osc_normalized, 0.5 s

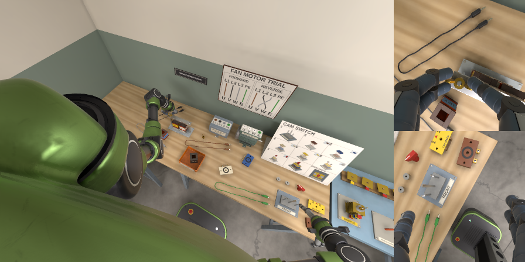R 339 -401 196, 22 -14 -97, -80 -59 -10, 126, tips 0 -75 146, 12 74 147, -12 74 147. L 584 538 155, 25 22 -94, 37 -92 -11, 22, tips 0 20 146, 12 -18 147, -12 -19 146. Camera 92 35 983, 46 26 -85, 50 -87 0

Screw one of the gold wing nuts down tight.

[0.001, 0.000, 0.000, 0.000, 0.000, 0.000, -1.00, 0.000, 0.000, 0.000, 0.000, 0.000, 0.000, 0.000, 0.000, 0.000, 0.002, 0.000, -0.001, -0.005, 0.007, 0.026, 0.90, 0.000, 0.003, -0.003, 0.000, -0.010, 0.003, 0.000, -0.003, -0.001]
